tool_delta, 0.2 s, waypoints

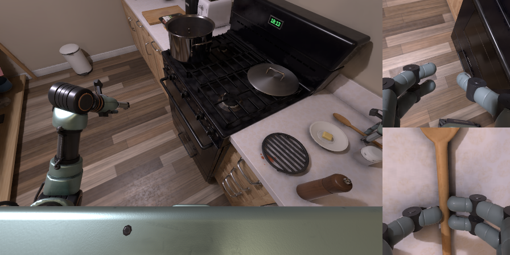R 773 565 313, 17 98 12, 81 -21 54, 5, tips 0 -13 129, 12 9 130, -12 9 131. L -298 468 396, 2 83 56, 99 -9 10, 24, tips 0 21 145, 12 -20 146, -12 -20 147. Base. Head 0 57. Camera 1484, 0 84 54, 100 0 0

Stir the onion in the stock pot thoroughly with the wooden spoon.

R500502493500500500495t500506497i500495498m500496498 L504501494500500500501t500501500i500501500m500500500 B500500500
